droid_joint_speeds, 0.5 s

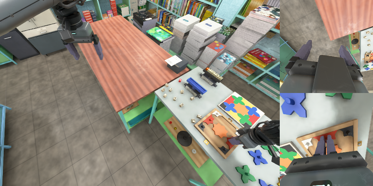R joints 8 111 -31 124 -60 6 94, 292 -496 829, 0 0 -100, -42 91 0, 10. L joints 134 4 -146 53 -84 64 119, 604 214 1129, 0 0 -100, 0 -100 0, 94. Torso joints 539. Base. Camera 229 -1 1418, 53 -1 -85, -2 -100 0

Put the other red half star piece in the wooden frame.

[0.00, 0.00, 0.00, 0.00, 0.00, 0.00, 0.00, 0.67, 0.00, 0.00, 0.00, 0.00, 0.00, 0.00, 0.00, 0.00, 0.000, 0.000, 0.000, 0.000]
